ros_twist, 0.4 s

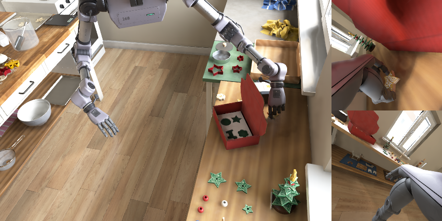R 373 -262 44, 19 18 -97, 72 64 26, 96, tips 15 -12 123, 26 105 124, 5 106 125, -16 106 122, -40 102 103. L 482 588 48, 13 16 -98, -87 49 -3, 28, tips 15 -15 125, 23 -73 126, 5 -44 72, -11 -40 64, -27 -38 58. Base. Camera 1420 -11 1138, -71 4 -70, 16 98 -10

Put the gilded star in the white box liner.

right_twist: {linear: {x: 0.000, y: 0.000, z: 0.000}, angular: {x: 0.00, y: 0.00, z: 0.00}}
right_gripper: {position: 0.096}
right_thumb: {thumb_x: 0.000, thumb_y: 0.000, thumb_z: 0.000}
right_index: {index_x: 0.000, index_y: 0.000, index_z: 0.000}
right_middle: {middle_x: 0.000, middle_y: 0.000, middle_z: 0.000}
right_ring: {ring_x: 0.000, ring_y: 0.000, ring_z: 0.000}
right_little: {little_x: 0.000, little_y: 0.000, little_z: 0.000}
left_twist: {linear: {x: 0.132, y: -0.054, z: 0.140}, angular: {x: -0.10, y: -0.03, z: 0.16}}
left_gripper: {position: 0.025}
left_thumb: {thumb_x: 0.000, thumb_y: 0.000, thumb_z: 0.000}
left_index: {index_x: 0.000, index_y: 0.000, index_z: 0.000}
left_middle: {middle_x: 0.000, middle_y: 0.000, middle_z: 0.000}
left_ring: {ring_x: 0.000, ring_y: 0.000, ring_z: 0.000}
left_little: {little_x: 0.000, little_y: 0.000, little_z: 0.000}
cmd_vel: {linear: {x: 0.000, y: 0.000}, angular: {z: 0.000}}
